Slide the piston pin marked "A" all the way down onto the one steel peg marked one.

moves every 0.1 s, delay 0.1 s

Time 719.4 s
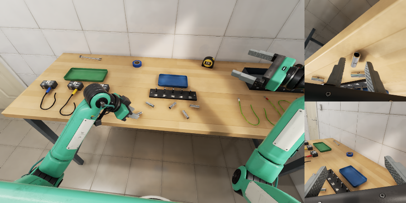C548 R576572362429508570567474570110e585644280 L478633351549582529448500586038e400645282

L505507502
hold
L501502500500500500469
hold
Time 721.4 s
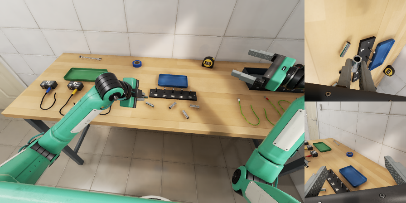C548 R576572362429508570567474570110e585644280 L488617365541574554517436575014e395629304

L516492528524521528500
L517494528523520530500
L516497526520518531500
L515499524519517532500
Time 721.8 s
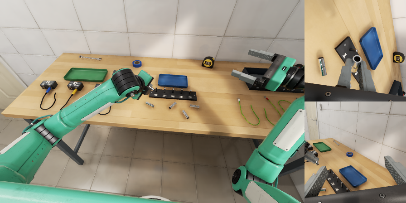C548 R576572362429508570567474570110e585644280 L496613379529567569569436534014e400615319

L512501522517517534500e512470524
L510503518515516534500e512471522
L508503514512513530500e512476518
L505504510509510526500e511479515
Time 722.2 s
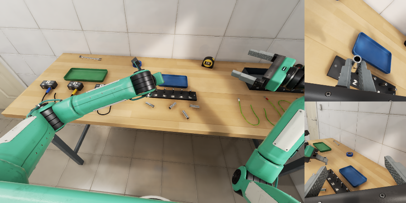C548 R576572362429508570567474570110e585644279 L501614388515560579596473502014e405604328

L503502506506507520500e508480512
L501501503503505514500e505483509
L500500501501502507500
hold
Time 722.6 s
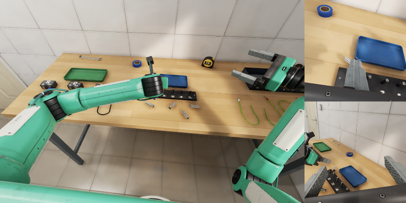C548 R576572362429508570567474570110e585644279 L502615391507557582600499492000e407597332

hold
L499499499500500500538
hold
hold
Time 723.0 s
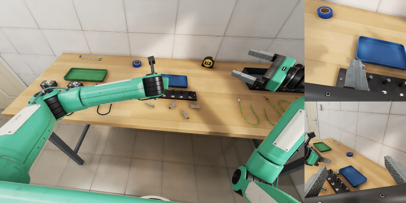C548 R576572362429508570567474570110e585644279 L502615391506557582600500492016e407597332

hold
L500499499
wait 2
L503504508485509503519
L507510515470518506500
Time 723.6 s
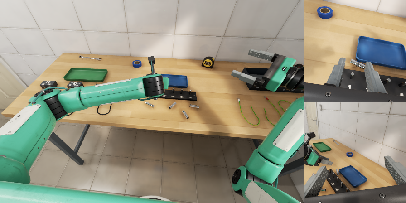C548 R576572362429508570567474570110e585644279 L502616391507559581600501491038e407596332

L509521518467520507500
L509532514471518507500
L505524508482512504500
L501508502
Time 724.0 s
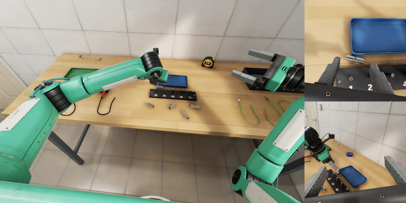C548 R576572362429508570567474570110e585644279 L506626398516588544594501465057e413591335

hold
hold
hold
hold
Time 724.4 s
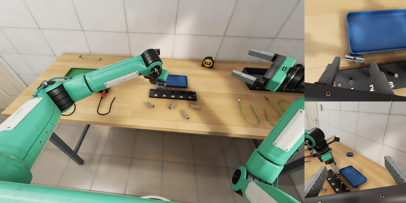C548 R576572362429508570567474570110e585644279 L506627398517589542593500463057e413591336

hold
L499500500
hold
hold
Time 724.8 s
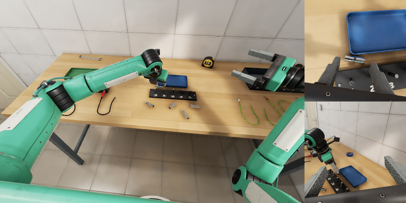C548 R576572362429508570567474570110e585644279 L506627398517589542593500463057e413591335

hold
L501506501500499500500
L502514504
L502517505500499500500
L502514505
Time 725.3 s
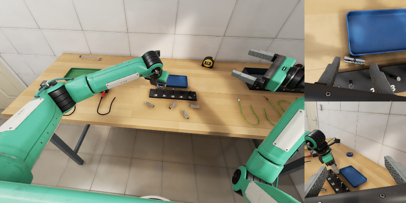C548 R576572362429508570567474570110e585644279 L506631400517589542593500464057e414593335

L502510504
L501506502
L500503501
hold
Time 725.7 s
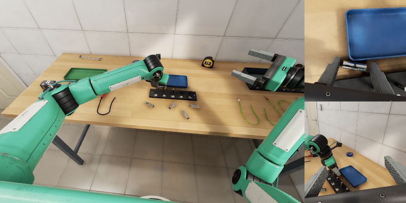C548 R576572362429508570567474570110e585644279 L507635401517589542593500464057e416594335

L499499499
L499498499500499500460
L499498499500499500460
L500499499500500500460
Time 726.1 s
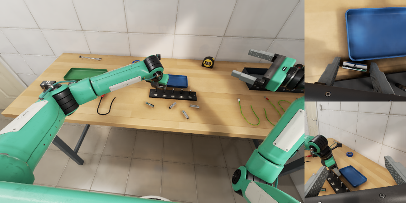C548 R576572362429508570567474570110e585644279 L507635401516589542594500465052e416594335

L500499499500500500490
L499499499500500500490
L499499499501500500490
hold
L500499499500500500500
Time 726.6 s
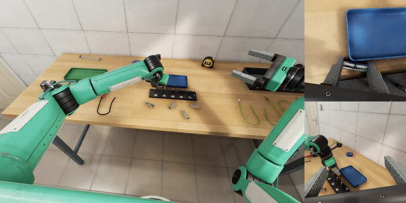C548 R576572362429508570567474570110e585644279 L507635401516589543594500465045e416594335

hold
hold
L499499499
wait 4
L499498499
hold
hold
hold
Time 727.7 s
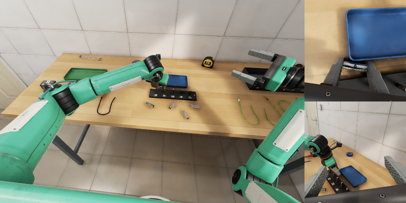C548 R576572362429508570567474570110e585644279 L507635401516589543594500465045e416594335

L496487497500493500500
L490474495500485500500
L478468490500478500500
L466471484500473500500
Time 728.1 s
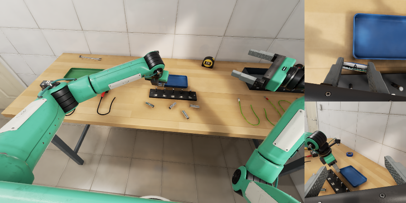C548 R576572362429507570567474570110e585644279 L503627399508589545599500483045e414591336

L457481479500470500500
L454495477500470501500
L457512478499470501500e483509492
L464523481499471500500e486504494
